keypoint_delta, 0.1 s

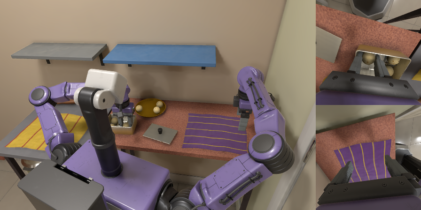R 325 627 721, 0 100 0, -23 0 -97, 94. L -195 694 801, 0 100 0, -99 0 15, 36. Base. Camera 1536, -4 59 81, 100 6 0

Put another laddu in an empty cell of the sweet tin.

R500500500 L501500501483499501513500497 B500500500
